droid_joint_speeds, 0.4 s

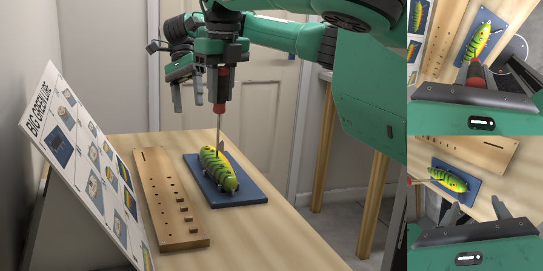R joints 102 66 -97 116 -64 68 -164, 513 -240 111, 0 50 -86, 50 -75 -44, 70. L joints 113 12 -95 100 112 -86 16, 488 -59 179, 0 0 -100, -94 -33 0, 29. Torso joints 569. Base. Camera 747 725 387, -26 -90 -34, -96 27 3

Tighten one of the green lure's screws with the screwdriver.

[0.00, 0.00, 0.00, 0.00, 0.00, 0.00, 0.00, 0.36, 0.23, -0.04, -0.26, 0.01, 0.19, 0.23, 2.14, 0.83, 0.001, 0.000, 0.000, 0.000]
